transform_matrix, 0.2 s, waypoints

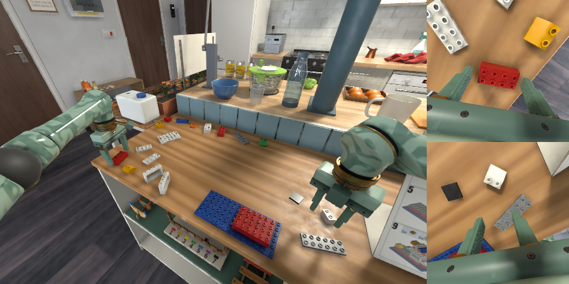R 513 -180 74, 0 1 -100, -58 -81 0, 45. L 617 517 29, -1 0 -100, -100 -2 1, 80. Base. Head 15 35. Camera 216 23 448, 79 21 -57, 26 -97 0
right matrix: 0.813 -0.582 -0.003 0.513 -0.582 -0.813 0.006 -0.180 -0.006 -0.003 -1.000 0.074; gripper: 0.045
left matrix: 0.020 -1.000 -0.005 0.617 -1.000 -0.020 0.001 0.517 -0.001 0.005 -1.000 0.029; gripper: 0.080
base: 0.000 0.000 0.000
head: 0.261 0.610

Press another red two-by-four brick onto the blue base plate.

right matrix: 0.813 -0.583 -0.003 0.513 -0.583 -0.813 0.006 -0.180 -0.006 -0.003 -1.000 0.074
left matrix: 0.019 -1.000 -0.003 0.617 -1.000 -0.019 0.002 0.517 -0.002 0.003 -1.000 0.022
